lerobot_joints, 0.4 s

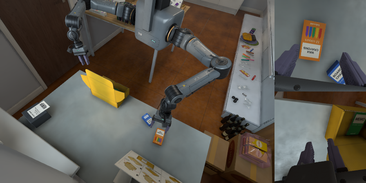R joints 107 53 -106 101 -66 21 -70, 517 -234 961, 6 37 -93, -53 80 29, 30. L joints 107 70 -122 99 -63 -8 -42, 504 474 858, 25 9 -96, 35 -94 0, 84. Torso joints 346. Base. Camera 907 581 1705, -49 -37 -79, -67 74 6
{"right_j1.pos": 106.6, "right_j2.pos": 53.4, "right_j3.pos": -106.3, "right_j4.pos": 100.6, "right_j5.pos": -66.4, "right_j6.pos": 21.1, "right_j7.pos": -70.2, "right_grip.pos": 32, "left_j1.pos": 107.4, "left_j2.pos": 69.6, "left_j3.pos": -122.4, "left_j4.pos": 99.2, "left_j5.pos": -62.8, "left_j6.pos": -8.4, "left_j7.pos": -41.6, "left_grip.pos": 89, "t1.pos": 346.0, "forward.pos": 0.0, "left.pos": 0.0, "turn_left.pos": 0.0}

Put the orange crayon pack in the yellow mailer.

{"right_j1.pos": 106.6, "right_j2.pos": 53.3, "right_j3.pos": -106.3, "right_j4.pos": 100.5, "right_j5.pos": -66.5, "right_j6.pos": 21.1, "right_j7.pos": -70.2, "right_grip.pos": 32, "left_j1.pos": 106.4, "left_j2.pos": 70.0, "left_j3.pos": -122.3, "left_j4.pos": 94.2, "left_j5.pos": -61.4, "left_j6.pos": -7.1, "left_j7.pos": -45.8, "left_grip.pos": 89, "t1.pos": 346.1, "forward.pos": 0.1, "left.pos": 0.1, "turn_left.pos": 0.0}
